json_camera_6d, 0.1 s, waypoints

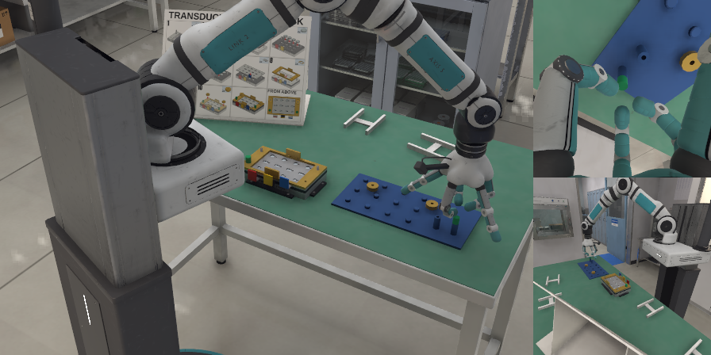R 408 71 1414, 1 83 56, 73 -39 57, 24, tips 0 -20 133, 113 -37 129, 12 16 132, -12 16 132, -109 -35 133. Base. Camera 919, -1 -83 -56
{"arm": {"position": [0.408, 0.071, 1.414], "rotation": [-0.686, -0.404, 0.606, 0.728, -0.388, 0.565], "gripper": 0.024, "thumb": [0.000, -0.020, 0.133], "index": [0.113, -0.037, 0.129], "middle": [0.012, 0.016, 0.132], "ring": [-0.012, 0.016, 0.132], "little": [-0.109, -0.035, 0.133]}, "base": [0.000, 0.000, 0.000]}

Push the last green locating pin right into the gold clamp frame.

{"arm": {"position": [0.409, 0.079, 1.419], "rotation": [-0.685, -0.404, 0.606, 0.728, -0.387, 0.565], "gripper": 0.024, "thumb": [0.000, -0.020, 0.132], "index": [0.112, -0.037, 0.129], "middle": [0.012, 0.016, 0.132], "ring": [-0.012, 0.016, 0.132], "little": [-0.113, -0.036, 0.129]}, "base": [0.000, 0.000, 0.000]}
